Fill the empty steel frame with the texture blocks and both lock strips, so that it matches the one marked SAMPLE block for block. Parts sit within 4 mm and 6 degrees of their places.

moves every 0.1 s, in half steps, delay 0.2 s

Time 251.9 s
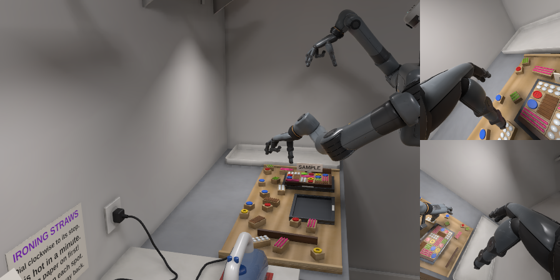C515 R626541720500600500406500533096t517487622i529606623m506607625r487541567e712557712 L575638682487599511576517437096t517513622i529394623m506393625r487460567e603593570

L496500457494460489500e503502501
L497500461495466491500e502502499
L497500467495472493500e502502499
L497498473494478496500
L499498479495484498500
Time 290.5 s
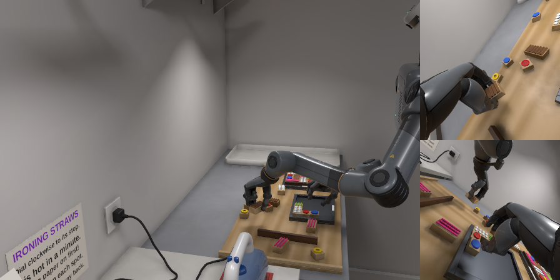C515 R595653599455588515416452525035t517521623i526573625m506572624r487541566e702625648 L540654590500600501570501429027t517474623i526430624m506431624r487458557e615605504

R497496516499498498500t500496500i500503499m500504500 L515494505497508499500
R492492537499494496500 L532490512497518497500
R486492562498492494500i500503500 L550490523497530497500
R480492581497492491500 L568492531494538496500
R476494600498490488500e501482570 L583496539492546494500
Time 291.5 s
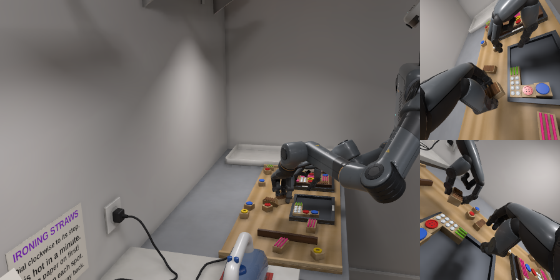C515 R587651632465594507408465515042t517517623i526576625m506576624r487540566e703619670 L569652602502600491521490403027t517474623i526430624m506431624r487458557e612601503

R471496616498488488500 L587508537490550497500
R471498616500488487500 L575514533493542498500
R471498616500486487500 L555518523496530499500
R471500616499486485500 L536520513496518499500
R470498614499488485500 L517518507498510501500
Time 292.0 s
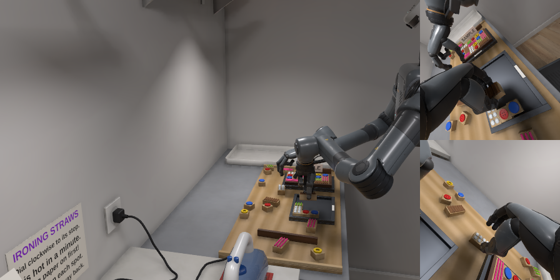C515 R580651664476597502403476503042t517517623i526576625m506576624r487540566e699604693 L592654611497598483475483405027t517474623i526430624m506431624r487458557e607601510

R472498614500488487500 L505512502500504500500
R473498616500488487500 L503506501
R471498616500488487500
R471502616502490487500 L500500500
R472506614502490487500
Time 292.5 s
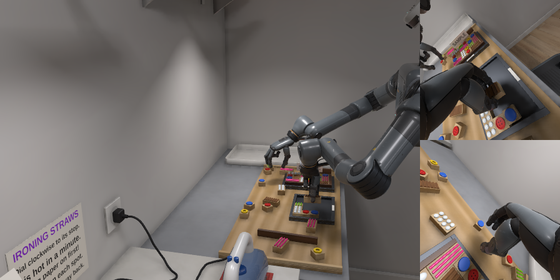C515 R573652692487599500401487491042t517517623i526576625m506576624r487540566e688581709 L596658613496598482469481407027t517474623i526430624m506431624r487458557e607602513

R475508598500490489500
R479510579501490491500
R486514558502492493500
R490514537501494496500
R497514520
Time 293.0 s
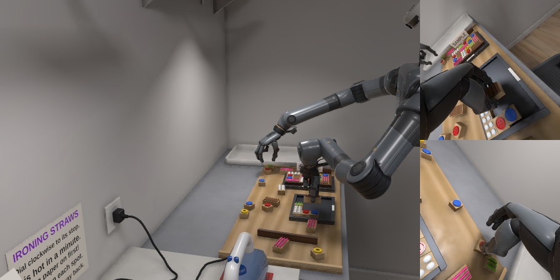C515 R565654723498600500402498481042t517517623i526576625m506576624r487540566e671572709 L596658613496598482469481407027t517474623i526430624m506431624r487458557e607602513

R499510509
R501506502502500499500
hold
R500500500
Lm500506498r500499499
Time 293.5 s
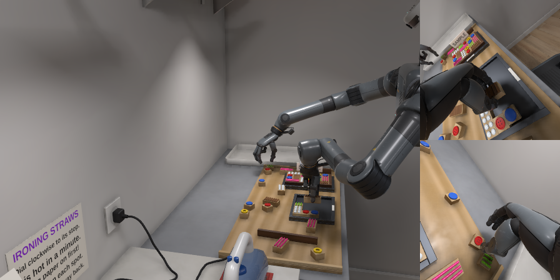C515 R565657727500600500402500479042t517517623i526576625m506576624r487540566e666575707 L596658613496598482469481407027t517474623i526430624m506431624r487458557e607602513

hold
hold
R504512499 L500510494501496497500
R506526498500498500500 L500520489502492495500
R506538498 L499528492502494495500
R504544499500498500500 L497532497
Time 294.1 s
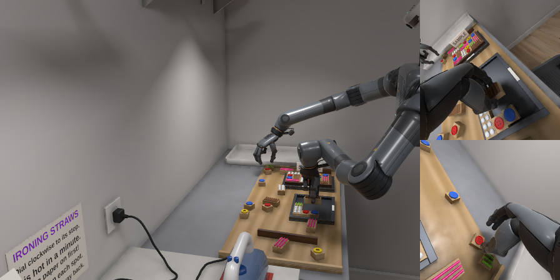C515 R565658727500600501402500479042t517517623i526576625m506576624r487540566e665575706 L596659612497598482470482406027t517474623i526430624m506431624r486457556e607602512

R504544499 L498528501
R502536499 L498522501
R502524499 L496514501
R502514499t500503500i500497500m500498500 L492508503t501493499i500503500m500505499
Rt500509500i499491500m500492500 L494502502t500498500i500501500m500502500
